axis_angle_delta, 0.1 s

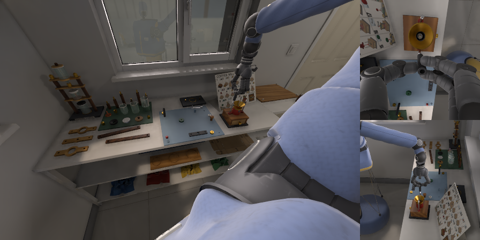R 414 -795 246, -2 3 -100, -86 51 4, 2, tips 0 -14 158, 15 10 160, -15 10 160. Base. Camera 116 -63 628, 57 -48 -66, -65 -76 0

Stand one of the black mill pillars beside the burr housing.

position: 0.0 0.1 -0.5; rotation: 0.72 0.69 -0.08 0.2; gripper: 0.1; thumb: 0.0 0.3 -0.2; index: 0.0 -0.3 -0.2; middle: 0.0 -0.4 -0.2
base: 0.0 0.0 0.0
